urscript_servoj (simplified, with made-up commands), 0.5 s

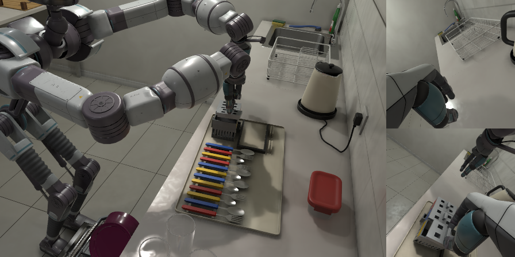R joints 119 19 -73 75 98 -75 -34, 820 94 1047, 7 -8 -99, 4 100 -8, 8, tips 21 37 153, 24 76 155, 8 56 80. L joints 141 47 -104 89 75 -115 128, 789 393 1076, 0 0 -100, 6 -100 0, 25, tips 21 -36 153, 30 -81 155, 5 -81 155. Torso joints 379. Base. Camera 1009 -1040 1699, -23 80 -56, 94 32 7
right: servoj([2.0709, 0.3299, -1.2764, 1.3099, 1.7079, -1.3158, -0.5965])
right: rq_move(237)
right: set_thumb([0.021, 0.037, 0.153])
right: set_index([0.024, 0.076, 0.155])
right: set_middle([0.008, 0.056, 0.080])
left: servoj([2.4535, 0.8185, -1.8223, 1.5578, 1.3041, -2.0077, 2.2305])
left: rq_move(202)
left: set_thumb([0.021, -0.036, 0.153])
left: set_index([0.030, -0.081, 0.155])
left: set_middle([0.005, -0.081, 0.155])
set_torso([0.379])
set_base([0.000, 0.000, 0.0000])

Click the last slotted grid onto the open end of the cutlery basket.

right: servoj([2.0656, 0.3097, -1.2678, 1.2996, 1.7351, -1.3505, -0.6657])
right: rq_move(255)
right: set_thumb([0.023, 0.051, 0.149])
right: set_index([0.026, 0.061, 0.150])
left: rq_move(201)
left: set_index([0.029, -0.081, 0.155])
set_base([0.000, 0.000, -0.0001])
